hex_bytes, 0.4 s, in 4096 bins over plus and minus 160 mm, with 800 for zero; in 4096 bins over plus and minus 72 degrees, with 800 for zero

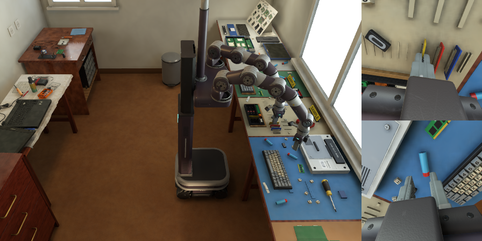R 732 1339 1273, 0 100 1, -69 1 -73, 31. L 682 1404 1582, -1 100 0, 2 0 -100, 2. Base. Camera 1435, 0 66 75, 100 0 0

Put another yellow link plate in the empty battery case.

800800800800800800AC47C77C25BA800800800FFF800800800
